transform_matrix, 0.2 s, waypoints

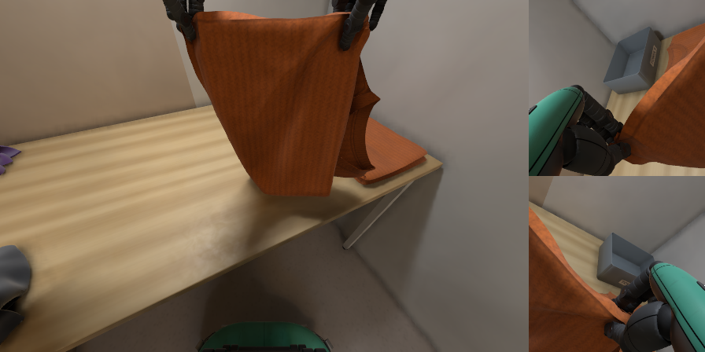R 500 -109 354, 15 2 -99, 98 15 15, 2, tips 13 34 124, 21 50 126, 4 52 127, -13 49 122, -27 49 110. L 538 109 357, 17 -3 -98, -85 49 -17, 0, tips 16 -37 124, 22 -53 126, 4 -49 126, -13 -47 122, -27 -49 109. Base. Head 0 34. Camera 187 0 403, 67 0 -74, 0 -100 0
right matrix: -0.153 0.977 0.149 0.500 0.988 0.151 0.024 -0.109 0.001 0.151 -0.989 0.354; gripper: 0.002; thumb: 0.013 0.034 0.124; index: 0.021 0.050 0.126; middle: 0.004 0.052 0.127; ring: -0.013 0.049 0.122; little: -0.027 0.049 0.110
left matrix: -0.490 -0.855 0.172 0.538 -0.870 0.492 -0.033 0.109 -0.057 -0.166 -0.985 0.357; gripper: 0.000; thumb: 0.016 -0.037 0.124; index: 0.022 -0.053 0.126; middle: 0.004 -0.049 0.126; ring: -0.013 -0.047 0.122; little: -0.027 -0.049 0.109
base: 0.000 0.000 0.000
head: -0.001 0.601

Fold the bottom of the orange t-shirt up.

right matrix: -0.084 0.985 0.149 0.500 0.996 0.083 0.014 -0.113 0.001 0.150 -0.989 0.363; gripper: 0.000; thumb: 0.021 0.077 0.100; index: 0.018 0.024 0.112; middle: 0.005 0.037 0.118; ring: -0.013 0.047 0.121
left matrix: -0.500 -0.847 0.180 0.557 -0.863 0.504 -0.029 0.098 -0.066 -0.170 -0.983 0.365; thumb: 0.021 -0.079 0.099; index: 0.018 -0.025 0.113; middle: 0.005 -0.035 0.117; ring: -0.012 -0.048 0.122; little: -0.028 -0.049 0.109
base: 0.000 0.000 -0.001
